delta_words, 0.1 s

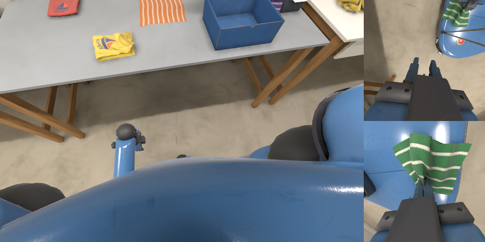R 12 1072 71, 5 97 -24, -20 24 95, 6. L -227 794 199, 0 100 0, 17 0 -99, 30. Base. Camera 1369, 0 92 40, 100 0 0

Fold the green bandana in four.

R right 0 tipaway 0 close 2 B500500500
